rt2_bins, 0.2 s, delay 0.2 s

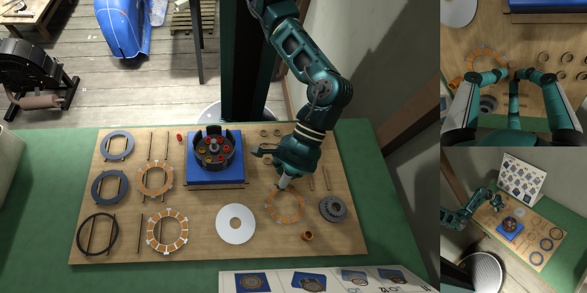R 464 190 871, 9 -2 -100, -97 24 -9, 19, tips 0 -22 152, 13 8 151, -14 8 153. Base. Camera 715 92 1450, -45 -12 -89, -24 97 -1

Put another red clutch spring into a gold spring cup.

0 131 105 150 128 128 128 249 128 128 128 128 128 128 128 128 128 128 128 128
